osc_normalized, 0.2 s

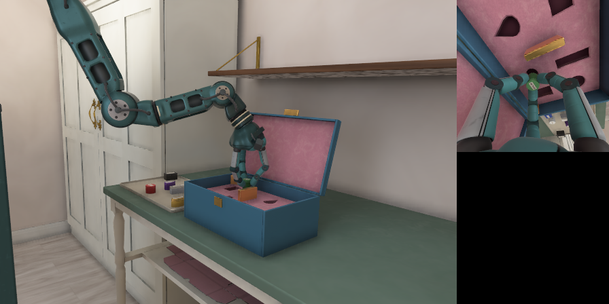R 488 -233 110, 5 5 -100, -65 76 0, 18, tips 0 -17 152, 15 9 152, -16 9 152. Base. Camera -91 -983 349, 56 81 -17, 83 -56 2

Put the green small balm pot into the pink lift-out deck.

[0.006, 0.002, -0.010, -0.007, 0.006, 0.000, 0.95, 0.000, 0.000, 0.000, 0.000, 0.000, 0.000, 0.000, 0.000, 0.000, 0.000, 0.000, 0.000]
